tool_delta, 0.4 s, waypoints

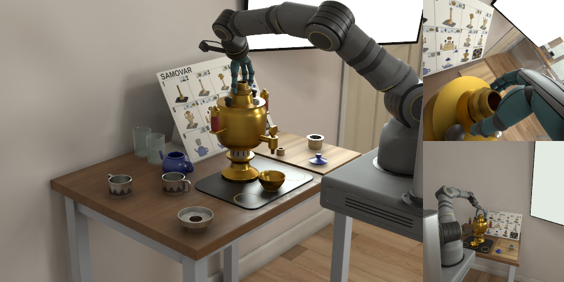R 80 455 1661, 0 100 0, 49 0 87, 66, tips 12 -1 105, 20 78 105, 6 79 106. Base. Camera 730, 0 35 94, 100 1 0

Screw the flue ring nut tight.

R499499501500500396501t500500500i500500500m500500500 B500500500
